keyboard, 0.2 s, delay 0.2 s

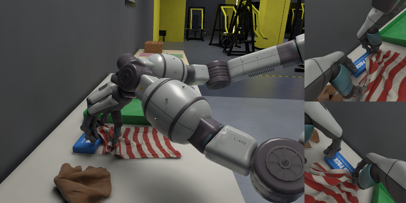R -193 412 954, -1 100 3, -98 0 -20, 0, tips 23 57 152, 31 74 154, 6 56 152. L -153 402 804, -1 100 1, 97 1 -25, 50, tips 21 -22 153, 30 -93 155, 6 -93 154. Base. Camera 465, 1 32 95, 100 -2 0

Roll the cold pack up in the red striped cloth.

L> d6 f3 q1 x1
